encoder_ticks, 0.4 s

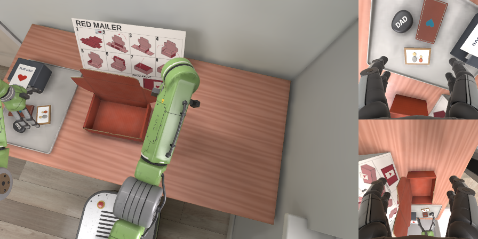R joints 10 1 87 25 132 151 -65, 548 -226 232, 2 22 -97, -100 5 -1, 126, tips 18 -75 147, 18 74 147, -18 74 147, -18 -74 147. L joints 14 -1 46 65 125 142 -54, 514 304 87, 1 -1 -100, 96 27 1, 126, tips 18 73 147, 18 -72 147, -18 -72 147, -18 72 147. Torso joints 721. Base. Camera 289 -316 981, 29 4 -96, 15 -99 1
2167,2064,3037,2335,3545,3766,1313,126,18,-75,147,18,74,147,-18,74,147,-18,-74,147,2210,2042,2575,2783,3474,3660,1438,126,18,73,147,18,-72,147,-18,-72,147,-18,72,147,721,0,0,2048

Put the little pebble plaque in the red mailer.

2167,2064,3037,2335,3545,3766,1313,126,18,-75,147,18,74,147,-18,74,147,-18,-74,147,2209,2057,2495,2797,3537,3566,1502,98,18,57,147,18,-57,147,-18,-57,147,-18,57,147,721,0,0,2048
